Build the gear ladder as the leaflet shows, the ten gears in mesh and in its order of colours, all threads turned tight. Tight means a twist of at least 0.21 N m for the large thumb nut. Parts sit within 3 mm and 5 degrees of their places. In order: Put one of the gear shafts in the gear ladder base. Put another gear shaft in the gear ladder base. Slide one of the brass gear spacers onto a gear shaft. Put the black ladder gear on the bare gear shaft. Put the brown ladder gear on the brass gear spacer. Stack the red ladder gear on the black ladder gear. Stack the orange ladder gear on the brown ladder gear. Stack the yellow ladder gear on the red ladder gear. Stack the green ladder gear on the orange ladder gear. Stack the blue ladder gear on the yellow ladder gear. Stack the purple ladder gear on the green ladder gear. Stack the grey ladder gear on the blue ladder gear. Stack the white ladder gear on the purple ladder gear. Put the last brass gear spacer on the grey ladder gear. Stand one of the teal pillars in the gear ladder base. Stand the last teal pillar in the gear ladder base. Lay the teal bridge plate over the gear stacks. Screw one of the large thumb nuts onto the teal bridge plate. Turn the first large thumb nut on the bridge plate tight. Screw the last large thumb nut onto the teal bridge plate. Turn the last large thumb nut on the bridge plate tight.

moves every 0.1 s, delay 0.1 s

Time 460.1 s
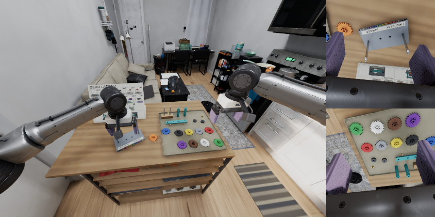C539 R564579332500600500400500490094e619547273 L455599332500600500400500490094e398564275 E494539

hold
R500498500 L500498500
R500492500e500492500 L500492500e500492500
R500484500e500484500 L500484500e500484500
R500478501e500479500 L500478501e500479500
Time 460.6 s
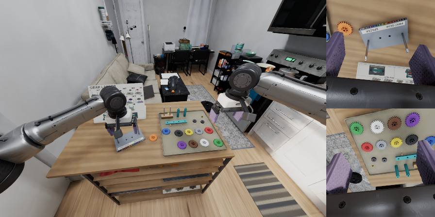C539 R563581330500600500400500491094e617549271 L454600330500600500400500491094e396566274 E494539

R500474500e499477500 L500474500e501477500
R500476500e499478500 L500476500e501478500
R500480500e500481500 L500480500e500480500
R500482500e500482500 L500482500e500481500
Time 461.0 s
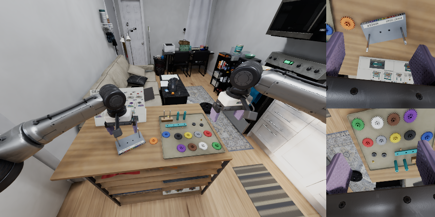C539 R564577333500600500401500489094e620546274 L456597331500600500401500489094e399563273 E494539

R500483500e500482500 L500483500e500482500
R500483500e500482500 L500483500e500483500
R500482500e500482500 L500482500e500483500
R500482500e501482500 L500482500e500482500
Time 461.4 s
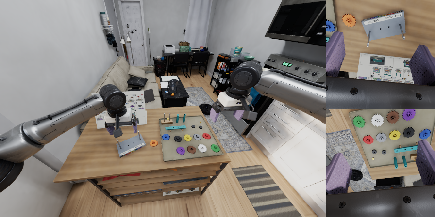C539 R565579333500600500400500492094e618548273 L456598334500600500400500492094e398565278 E494539

R500483500e501481500 L500483500e500481500
R500486500e501482500 L500485500e499482500
R500491500e501488500 L500492500e499489500
hold
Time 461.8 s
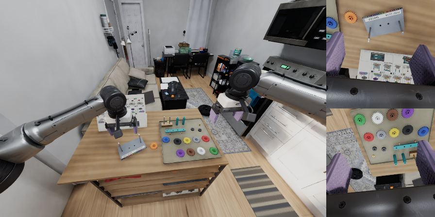C539 R563583331500600500400500491094e618551272 L455602332500600500400500491094e397568275 E494539

hold
hold
R500499500
hold
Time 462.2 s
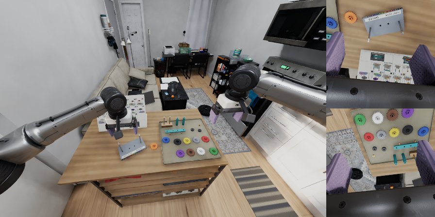C539 R563581332500600500401500489094e618548274 L454601330500600500401500490094e397565273 E494539

B502500504
B506500513
B511500525
B517500538
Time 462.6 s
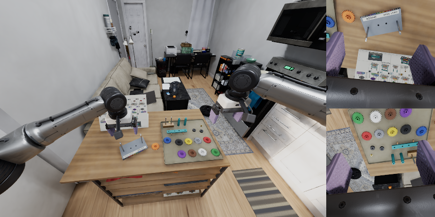C539 R562581333500600500401500488094e618548274 L453601330500600500401500489094e397565273 E494539

B522499549
B527498559
B531497566
B533495572
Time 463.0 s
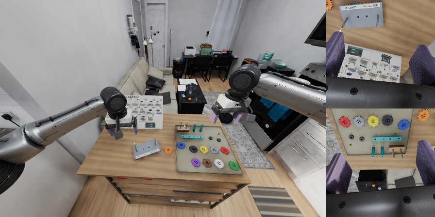C539 R559582340500600500401500489094e617549277 L451602337500600500401500489094e396566280 E494539

B534493575
B534492575
B533490574
B530488571
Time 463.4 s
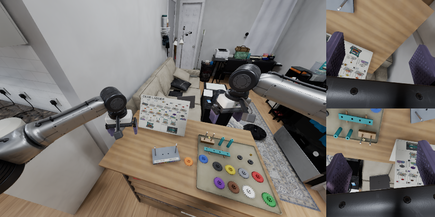C539 R560581336500600500401500487094e619549274 L452601332500600500401500487094e398566275 E494539

L501500499 B527487566
B523488557
B519490547
B514491537
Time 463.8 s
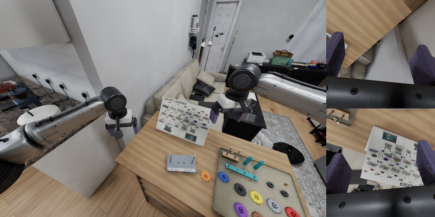C539 R558581333500600500401500487094e616548273 L450600329500600500401500487094e395565271 E494539

B509493525
B503498512
hold
hold
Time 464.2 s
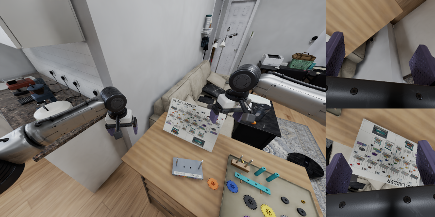C539 R563581330500600500400500490094e618549271 L455601330500600500400500490094e397566273 E494539

hold
hold
hold
hold
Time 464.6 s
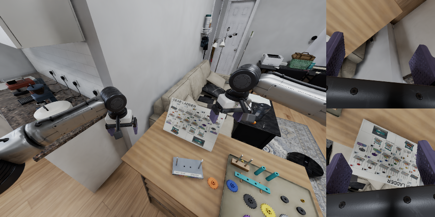C539 R564582330500600500400500490094e619549271 L455601330500600500400500490094e397566273 E494539

E496501
E476508
E445518
E414528
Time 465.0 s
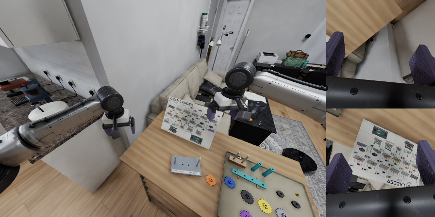C540 R561581332500600500401500488094e617549274 L452601329500600500401500488094e396566270 E491540

E395534
E396533
E417527
E450516
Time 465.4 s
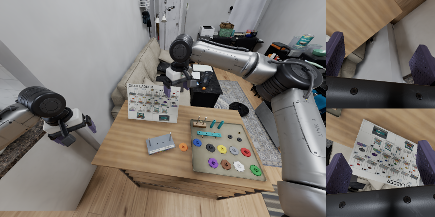C547 R516577350500600500413500450094e591544319 L417597305500600500413500450094e389561229 E470547

hold
hold
hold
hold
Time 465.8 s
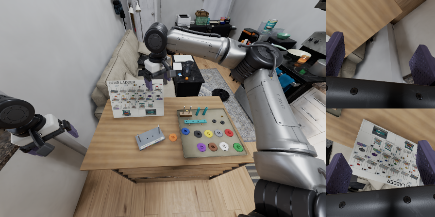C550 R500574354500600500423500436094e578541336 L410593293500600500423500436094e394558214 E460550

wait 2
R504505503500497500460
R509511506499493499460
R515520510498489498460
R519527514498485498500
